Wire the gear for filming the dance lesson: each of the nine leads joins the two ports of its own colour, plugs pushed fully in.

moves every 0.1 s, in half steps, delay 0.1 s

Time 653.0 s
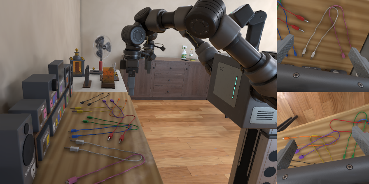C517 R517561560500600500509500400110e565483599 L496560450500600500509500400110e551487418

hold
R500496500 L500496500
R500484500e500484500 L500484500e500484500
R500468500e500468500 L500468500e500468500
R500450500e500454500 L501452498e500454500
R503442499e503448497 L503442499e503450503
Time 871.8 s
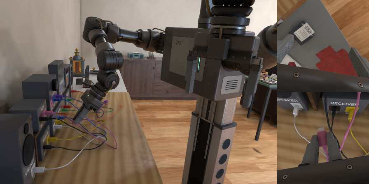C517 R440592445443579476457497590017e449499501 L543532352500600500577500436110e604461348

R472480633498532506500e499442536
R456484625495530507500e491462552
R437490609495526507500e480484574
R414500578495520507500e469514597
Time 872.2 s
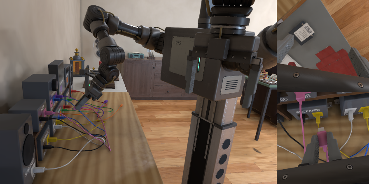C517 R433588469436576485476499597017e447491511 L543532352500600500577500436110e604461348

R403506546499514504500
R409508519
R432506499e486526553
R462502494e492520533
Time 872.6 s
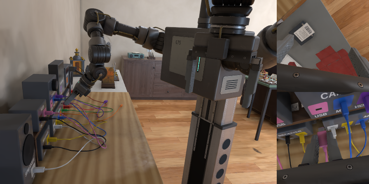C517 R416589477434574490484499599017e443496526 L543532353500600500577500436110e604461348

hold
hold
hold
hold
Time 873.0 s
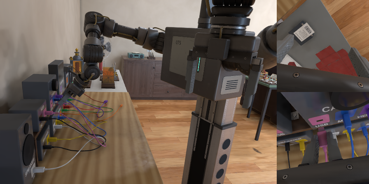C517 R413589477434574490484499599017e443497528 L543532352500600500577500436110e604461348

R491500496
R482500495497500501500e495516518
R478500496e494522521
R478500500e494522521
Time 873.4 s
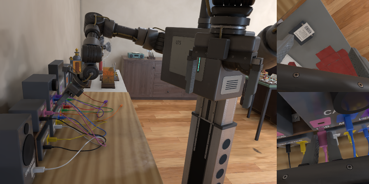C517 R410589476433574489484500599017e442500530 L543533352500600500577500436110e604461348

R477500498e497514514
R472498496500500500500
R465500495
R457502494
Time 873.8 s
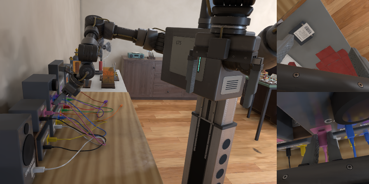C517 R407589475434575489484500599017e442501532 L544532352500600500577500436110e604461348

R464502495
R467502496
R479502498
R494502500
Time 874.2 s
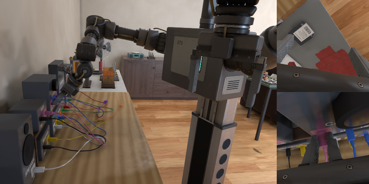C517 R407589475435575489483500599017e442502533 L544532353500600500577500436110e604461348

R502502501
R504502501
R504500501
R504500500
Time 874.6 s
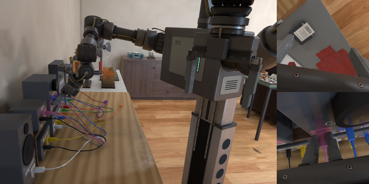C517 R407589475433574489484500599017e441502532 L543532352500600500577500436110e604461348

hold
hold
R504500500500500500511
hold
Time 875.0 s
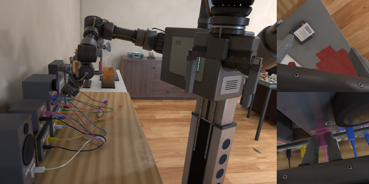C517 R407589475433574489484500599017e441502532 L543532352500600500577500436110e604461348

hold
R504500501
R506498502
R527484508
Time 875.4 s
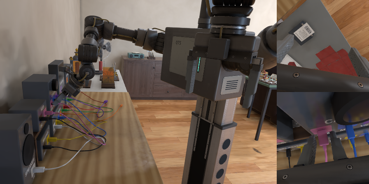C517 R408589476433574489484500599028e441502532 L543532352500600500577500436110e604461348

R553468518501504498500
R570472546500516494500e511450476
R567486582501530492507e516434474
R545506616501544487500e513450499
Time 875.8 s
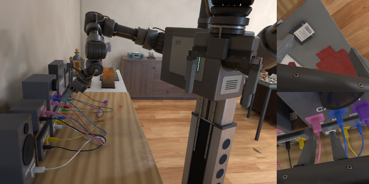C517 R419585484435576495493501600028e443493529 L543532352500600500577500436110e604461348

R524520638501554485500
R512530646498560482500
R512534648498560482500
R514534642496560483500
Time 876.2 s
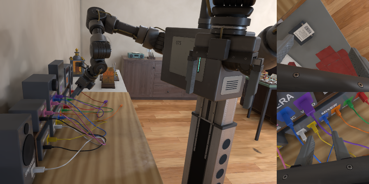C517 R423589510445582516529501596035e443492540 L543532352500600500577500436110e604461348

R517534639495560485500e504516602
R519534634492558486500e511520605
R521536635492558486500
R525538634490556487500
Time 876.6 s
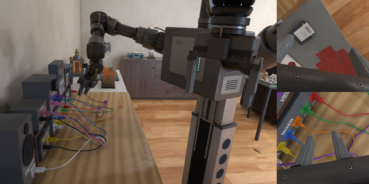C517 R426596537463588530564500577035e445496560 L543532352500600500577500436110e604461348

R526538632489556489500
R529540629488556491500
R535540627488554491500
R538540624486554492500
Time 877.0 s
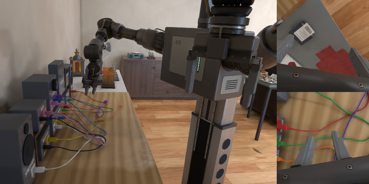C517 R432604562481592534588500548035e454504585 L543532352500600500577500436110e604461348

R541540621485552494500e584560622
R542542619487552495500e592566617
R544544620486552497500e600564603
R545544616487550499500
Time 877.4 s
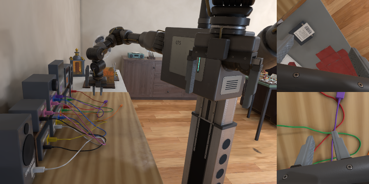C517 R440612585496596528599500514035e472515608 L543532352500600500577500436110e604461348

R546546608487548499500
R540542586489538500500e567518547
R531540565493530502500e543504527 Le499494497
R516524536497516501500
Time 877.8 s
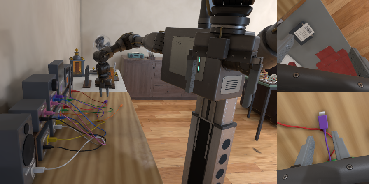C517 R447621603503598521599500487035e486520619 L543532352500600500577500436110e604460348

hold
hold
hold
R500500500
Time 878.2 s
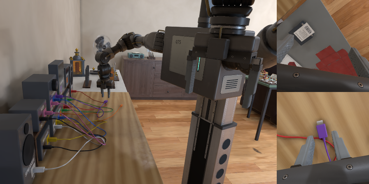C517 R448622605504598521599500484035e487520619 L543532352500600500577500436110e604460348

R499502502511496500505
R498504506531488497500
R498506506549480495500e413502436
R499510504560476495500
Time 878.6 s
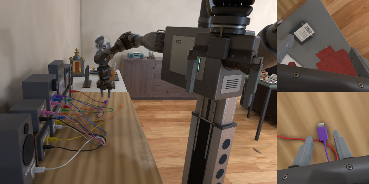C517 R448623606503593537600500491040e478520613 L543532353500600500577500436110e604460348

R499518504557476496500e396532402
R499528504549480500500e410544401
R500536504534486500500
R501536503
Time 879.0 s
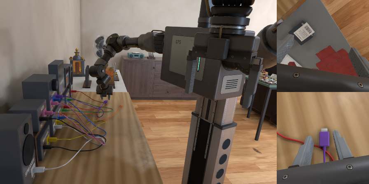C517 R448628607497576565600500505040e461527595 L543532352500600500577500436110e604460348

R502526501504498500460
R502514501
hold
hold
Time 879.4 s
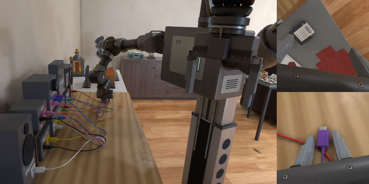C517 R448631607496574567600500506022e459530592 L543532352500600500577500436110e604460348

hold
hold
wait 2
R498478499496490500500
R498454499490478498500
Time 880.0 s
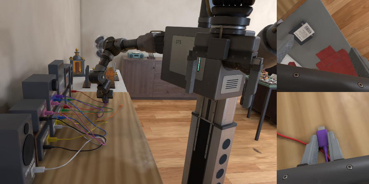C517 R448631607496574567600500506020e460529594 L543532352500600500577500436110e604460348

R498436495484462498500
R496434488478450496500
R494434476477442493500
R492434465479440492500
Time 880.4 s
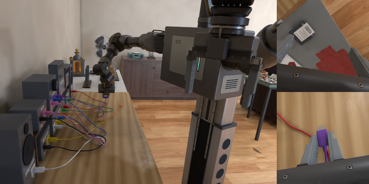C517 R447619605482582555595500532020e476521611 L543532352500600500577500436110e604460348

R488436453482438491500
R484438442485436490500
R480440430487436489500
R480442419491436490500
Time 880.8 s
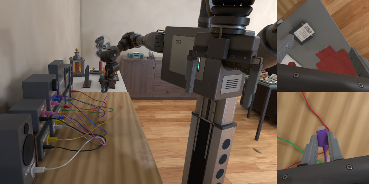C517 R445607595469589534573500568020e491519621 L543532352500600500577500436110e604460348

R477444405493436491500
R470448394496436494500
R462452382499438497500
R458458376499440502500
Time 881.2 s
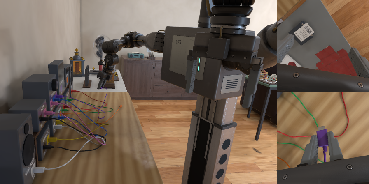C517 R440596577463591515538500592020e486517619 L543532352500600500577500436110e604460348

R449464375502444507500
R442470377501448513500
R429476383500454523500
R418484391499460532500
